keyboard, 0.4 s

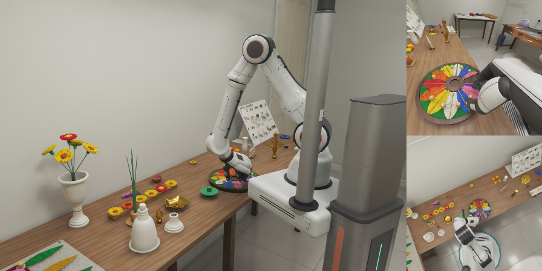R 158 615 1357, -11 89 44, 97 1 23, 20, tips 22 36 177, 22 94 178, 9 62 98, -14 57 87, -31 56 80. Base. Camera 681, 0 29 96, 100 -1 0

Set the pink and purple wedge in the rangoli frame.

> a36 r35 q7 z7 index 0 2 0 middle -1 0 4 ring 0 0 4 little 1 0 4
